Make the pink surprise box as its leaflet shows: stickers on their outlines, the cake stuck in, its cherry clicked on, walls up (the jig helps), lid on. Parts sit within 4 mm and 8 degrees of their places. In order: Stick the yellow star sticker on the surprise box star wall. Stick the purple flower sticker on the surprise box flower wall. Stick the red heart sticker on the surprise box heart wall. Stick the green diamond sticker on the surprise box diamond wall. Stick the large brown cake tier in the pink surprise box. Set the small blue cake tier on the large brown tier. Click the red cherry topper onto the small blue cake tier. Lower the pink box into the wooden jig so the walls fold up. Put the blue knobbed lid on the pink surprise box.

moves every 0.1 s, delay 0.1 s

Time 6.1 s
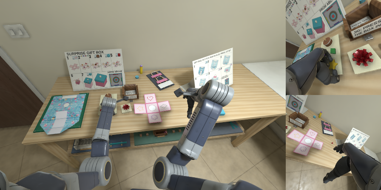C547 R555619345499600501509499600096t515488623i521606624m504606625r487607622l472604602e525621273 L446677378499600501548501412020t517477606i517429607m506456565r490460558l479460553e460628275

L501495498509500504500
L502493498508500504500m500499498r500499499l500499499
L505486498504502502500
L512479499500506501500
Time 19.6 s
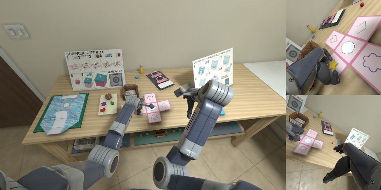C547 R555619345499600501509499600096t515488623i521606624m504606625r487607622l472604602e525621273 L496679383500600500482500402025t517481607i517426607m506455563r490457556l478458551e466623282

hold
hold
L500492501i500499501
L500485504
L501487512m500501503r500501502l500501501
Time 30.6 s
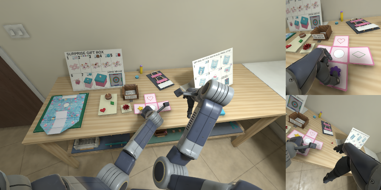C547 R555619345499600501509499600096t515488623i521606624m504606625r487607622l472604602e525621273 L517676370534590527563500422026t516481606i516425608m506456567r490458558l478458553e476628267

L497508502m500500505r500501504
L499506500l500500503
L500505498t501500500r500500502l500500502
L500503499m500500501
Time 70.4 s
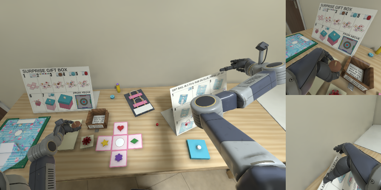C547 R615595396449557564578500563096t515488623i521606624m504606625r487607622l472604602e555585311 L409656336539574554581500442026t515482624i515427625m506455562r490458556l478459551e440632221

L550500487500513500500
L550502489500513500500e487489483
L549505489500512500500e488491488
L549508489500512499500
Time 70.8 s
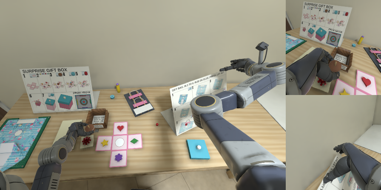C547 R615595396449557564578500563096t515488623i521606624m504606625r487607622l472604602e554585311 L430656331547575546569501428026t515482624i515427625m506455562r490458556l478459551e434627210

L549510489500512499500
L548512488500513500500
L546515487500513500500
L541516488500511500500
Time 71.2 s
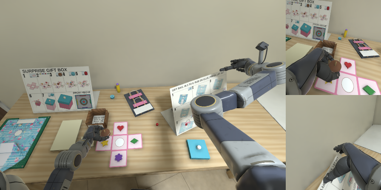C547 R615595396449557564578500563096t515488623i521606624m504606625r487607622l472604602e554585311 L452660327555575537555501417026t515482624i515427625m506455562r490458556l478459551e431624207

L534515489500509500500
L522510492500506500500
L509504495500503500500
L501501498
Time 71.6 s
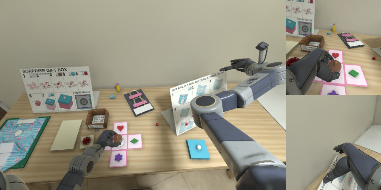C547 R615595396449557564578500563096t515488623i521606624m504606625r487607622l472604602e554585311 L467666322559575529543501410026t515482624i515427625m506455562r490458556l478459551e430624207

hold
hold
hold
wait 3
L499507500
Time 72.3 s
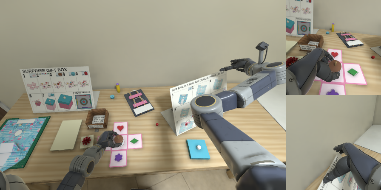C547 R615595396449557564578500563096t515488623i521606624m504606625r487607622l472604602e554585311 L467667322560575529543501410026t515482624i515427625m506455562r490458556l478459551e430624207

L499514500
L499515500
L500513500
L500510500
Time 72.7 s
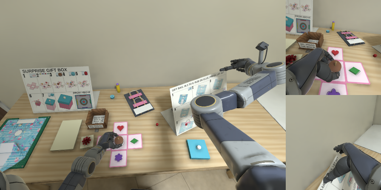C547 R615595396449557564578500563096t515488623i521606624m504606625r487607622l472604602e554585311 L467672322560575529543501410026t515482624i515427625m506455562r490458556l478459551e430624208

L500507499
hold
hold
hold
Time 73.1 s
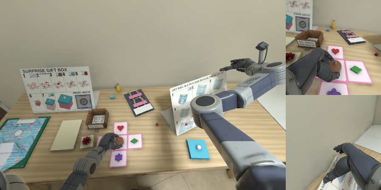C547 R615595396449557564578500563096t515488623i521606624m504606625r487607622l472604602e554585311 L467674323560575529543501410026t516482624i515427625m506455562r490458556l478459551e430624208

hold
L500501499t500484497i502517496
Lt500494499i501506499
Lt500501500i500499500
Lt500502500i500498500
Lt500503500i500497500
Lt500504500i500496500
Lt500506500i500493500m500501505r500500503l500500503
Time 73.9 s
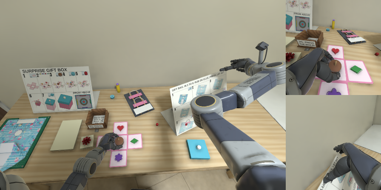C547 R615595396449557564578500563096t515488623i521606624m504606625r487607622l472604602e554585311 L467675323560575529543501410031t516485624i515423625m506455562r490458556l478459551e430624208

Lt499504500i500495500m500501506r500501504l500501503
Lt499502500m500499507r500500505l501502506
Lt499500500m500500506r500500504
Lm500500505r500500504l500500503
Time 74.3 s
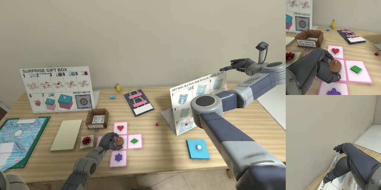C547 R615595396449557564578500563096t515488623i521606624m504606625r487607622l472604602e554585311 L467675323560575529543501410038t516489624i515418625m506456569r490458561l479460556e430624208

Lm500501504r500500502l500500502
Lr500500502l500500502
hold
Lr500501501
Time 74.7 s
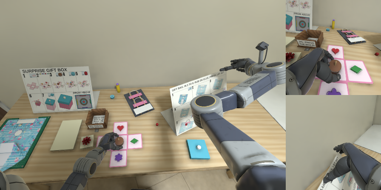C547 R615595396449557564578500563096t515488623i521606624m504606625r487607622l472604602e554585311 L467675323560575529543501410037t515489624i515418625m506457574r490458564l478461559e430624208

L499498499r500501501
L499491499
L501483500r500501501e499499499
L503475505500496499500e511503500
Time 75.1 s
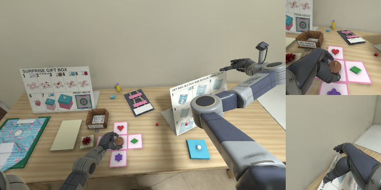C547 R615595396449557564578500563096t515488623i521606624m504606625r487607622l472604602e554585311 L467672323560575529543501410037t515489624i515418625m506457574r490459565l479461559e430624208

L505469512501491499500e524509503
L503466524501487499500
L499468534501485499500t500496500i500504500
L493474541501486499500t500495500i500505500
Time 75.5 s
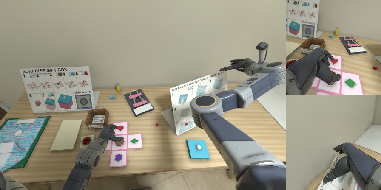C547 R615595396449557564578500563096t515488623i521606624m504606625r487607622l472604602e554585311 L467659331556574538556501417037t515489624i515418625m506457574r490460566l479461559e438628210

L490480545501487500500
L487486546500488500500
L486491546500488499500t500491499i500509499m500500498r500500499l500500499
L484495546501488499500t500497500i500504500m499500500r499500500l501500500
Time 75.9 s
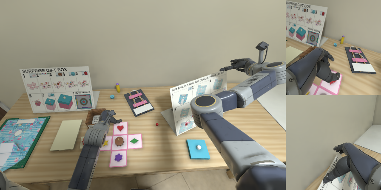C547 R615595396449557564578500563096t515488623i521606624m504606625r487607622l472604602e554585311 L462651351548573548571501429030t515485624i515423625m506457574r490460566l479461559e448635228

L483499546501489499500t500501500i500499500m500500501r500500501l500500501
L482503546501489500500t500504500r500500501
L481506546501489500500
L480510544501490500500
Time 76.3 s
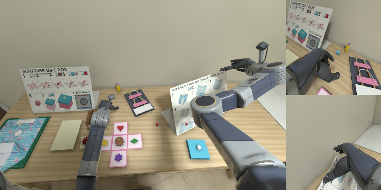C547 R615595395449557564578500563096t515488623i521606624m504606625r487607622l472604602e554585311 L454652372540572557581501442028t515483624i515424625m506457574r490460566l478461560e453636248

L480514543501490499500
L480518541501489499500
L480522539501489500500
L480527537501489500500
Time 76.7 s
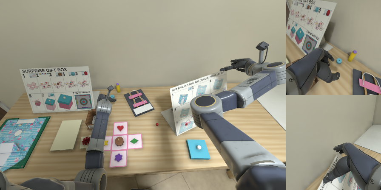C547 R615595395449557564578500563096t515488623i521606624m504606625r487607622l472604602e554585311 L445658391531571563589500455029t515484624i515423625m506457575r490460566l478461560e457632266

L481528532501490499500
L490518518
L497506505500498500500
hold
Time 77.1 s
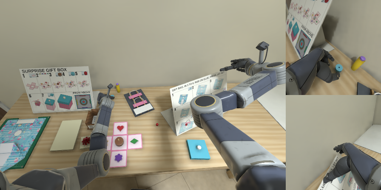C547 R615595395449557564578500563096t515488623i521606624m504606625r487607622l472604602e554585310 L438667402525571566594499465029t515484624i515423625m506457575r490460566l478461560e458626280

hold
hold
hold
hold
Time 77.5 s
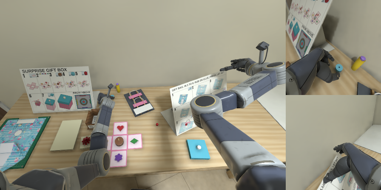C547 R615595395449557564578500563096t515488623i521606624m504606625r487607622l472604602e554585311 L438667402524571566594500466029t515484624i515423625m506457575r490460566l478461560e458626281

L500500498
hold
hold
hold
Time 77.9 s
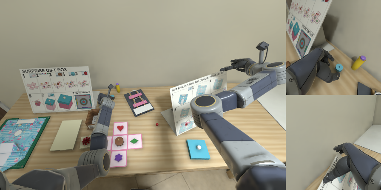C547 R615595395449557564578500563096t515488623i521606624m504606625r487607622l472604602e554585311 L439668402524571566594500466029t515484624i515423625m506457575r490460566l478461560e458626280

L501504507
L503508514
L504510514
L503511510
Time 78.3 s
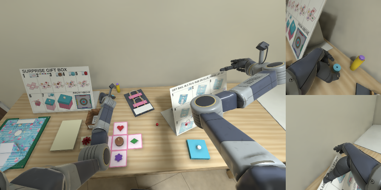C547 R615595395449557564578500563096t515488623i521606624m504606625r487607622l472604602e554585311 L440670406525571566594500466029t515484624i515423625m506457575r490460566l478461560e458623284

L501510505
L500508501
hold
L499500498
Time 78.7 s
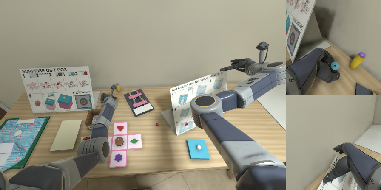C547 R615595395449557564578500563096t515488623i521606624m504606625r487607622l472604602e554585310 L440675409525571566594500466029t515484624i515423625m506457575r490460566l478461560e457620289

hold
Lt500491500i500508500
Lt500487500i500512500
Li500512500
Lt500499500i500501500
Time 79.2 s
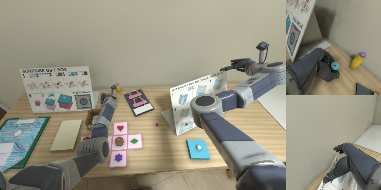C547 R615595395449557564578500563096t515488623i521606624m504606625r487607622l472604602e554585310 L440675409524571566594500466019t515477624i515429625m506457575r490460566l478461560e457620289

Lt500496499i501506499m500500499r500500499l501500499
Lt501489497i502511496m500500497r500500497l501500497
Lt501485496i502515496
Lm500500497r500500497
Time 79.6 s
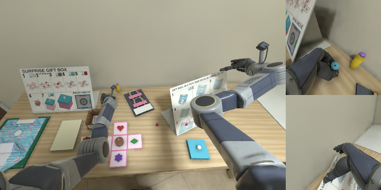C547 R615595395449557564578500563096t515488623i521606624m504606625r487607622l472604602e554585310 L440675409524571566594500466014t515474624i516433625m507456573r490460565l479461559e457620289

Lt501485496i501514496m500500497r500500497l501500497
Lm500500497
Lm500500497r500500497
Lm500500497r500500497l500500498
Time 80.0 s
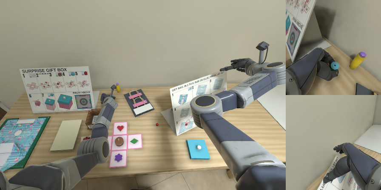C547 R615595395449557564578500563096t515488623i521606624m504606625r487607622l472604602e554585310 L440675409524571566594500466013t515473624i515434625m507456570r490460562l479461555e457620289

hold
Lm500500497r500499497l500500498
hold
L499498499m500500497l500499498
L499497499
Lm500499498r499499499
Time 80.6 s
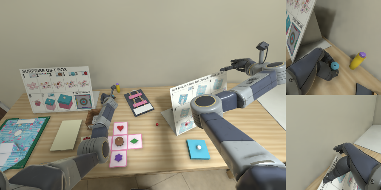C547 R615595395449557564578500563096t515488623i521606624m504606625r487607622l472604602e554585310 L440675409524571566594500466013t515473624i515434625m507456565r490459557l479460552e457620289

hold
Lr500499499l500499499
hold
L500495498
L500490497r500498499
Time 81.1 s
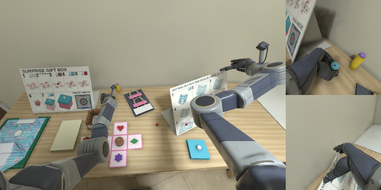C547 R615595395449557564578500563096t515488623i521606624m504606625r487607622l472604602e554585310 L440675409524571566594500466014t515473624i515434625m507455563r490458556l478459551e457620289

L500483493500502500500
L501478486500504501500
L503474473500508501500
L505473462500512500500
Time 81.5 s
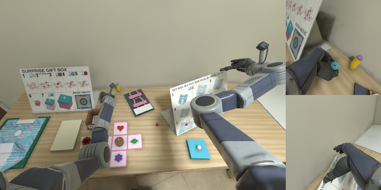C547 R615595395449557564578500563096t515488623i521606624m504606625r487607622l472604602e554585310 L440668406526571566593500463014t515473624i515434625m507455563r490457555l478459550e459623284

L506474455501515499500
L508477453501517500500
L509483451500518500500
L510487450500518500500
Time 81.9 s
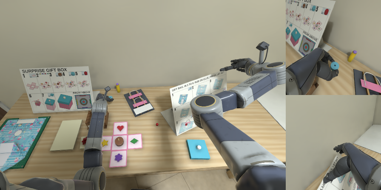C547 R615595395449557564578500563096t515488623i521606624m504606625r487607622l472604602e554585311 L444657388538571559584501445014t515473624i515434625m507455563r490457555l478459550e455633265

L509492449500518499500
L509496448500518499500
L509500448500518500500
L509503448500519500500
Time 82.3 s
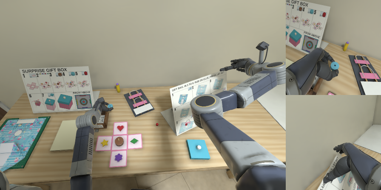C547 R615595395449557564578500563096t515488623i521606624m504606625r487607622l472604602e554585311 L449653366553571547566500425014t515473624i515434625m507455563r490457555l478459550e452636245

L509506449499519499500
L508509449499519499500
L507511449500519500500
L506511450500518500500
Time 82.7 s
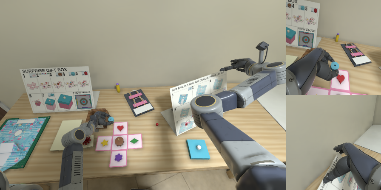C547 R615595395449557564578500563096t515488623i521606624m504606625r487607622l472604602e554585311 L455655343564571531543500410014t515473624i515434625m507455563r490457555l478459550e453635229

L505510455499517499500
L503509462499514499500
L501506477500508500500
L500503491500503500500
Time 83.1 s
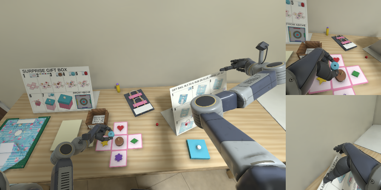C547 R615595396449557564578500563096t515488623i521606624m504606625r487607622l472604602e554585311 L458659324569571514520500402014t515473624i515434625m507455563r490457555l478459550e454632218

hold
hold
hold
hold
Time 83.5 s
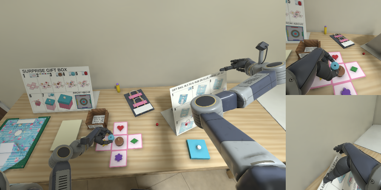C547 R615595396449557564578500563096t515488623i521606624m504606625r487607622l472604602e554585311 L458660321569571513517501402014t515473624i515434625m507455563r490457555l478459550e454632217

L499501499
L500502499
hold
hold
hold
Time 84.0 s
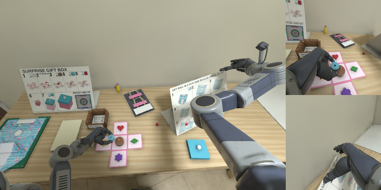C547 R615595396449557564578500563096t515488623i521606624m504606625r487607622l472604602e554585311 L458660321569571513517500402014t515473624i515434625m507455563r490457555l478459550e454632217

L508501500
L516502501
L519503501
L518503501
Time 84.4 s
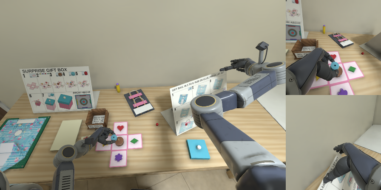C547 R615595396449557564578500563096t515488623i521606624m504606625r487607622l472604602e554585311 L463661322569571512517500402014t515473624i515434625m507455563r490457555l478459550e454631216

L512502500
L504502500
L500503499
L499504499
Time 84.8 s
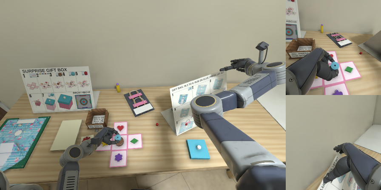C547 R615595396449557564578500563096t515488623i521606624m504606625r487607622l472604602e554585311 L467662323569571513517500402014t515473624i515434625m507455563r490457555l478459550e453631215

L500504499
L500503499
L500502499
hold
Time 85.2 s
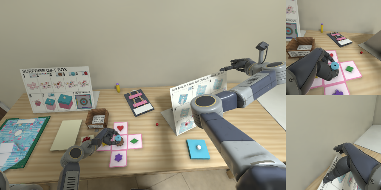C547 R615595396449557564578500563096t515488623i521606624m504606625r487607622l472604602e554585311 L467664322569571513517500402014t515473624i515434625m507455563r490457555l478459550e453631215

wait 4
L499499500
hold
L500499499
hold
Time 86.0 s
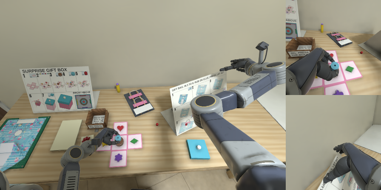C547 R615595396449557564578500563096t515488623i521606624m504606625r487607622l472604602e554585311 L467664323569571513517500402014t515473624i515434625m507455563r490457555l478459550e453631215

hold
L499507499
L499514499
L500513499
